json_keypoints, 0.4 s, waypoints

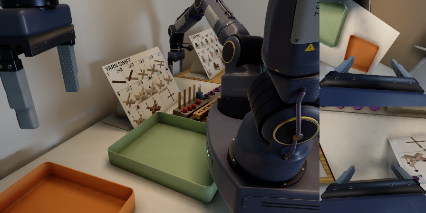R 312 -725 113, 0 0 -100, 42 91 0, 110. L 419 323 405, 0 0 -100, 0 100 0, 110. Base. Camera 226 628 540, 12 -90 -42, -99 -12 -3
{"right": {"points": [311.2, -725.1, 233.0, 284.1, -783.9, 112.9, 339.0, -666.2, 113.1]}, "left": {"points": [418.8, 323.3, 524.7, 418.6, 388.3, 404.8, 418.6, 258.3, 404.7]}, "base": [0.0, 0.0, 0.000]}

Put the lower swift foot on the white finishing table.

{"right": {"points": [319.2, -707.2, 233.5, 292.0, -766.2, 113.5, 347.0, -648.4, 113.6]}, "left": {"points": [418.8, 323.3, 524.7, 418.6, 388.4, 404.7, 418.6, 258.4, 404.6]}, "base": [0.1, 0.1, 0.000]}
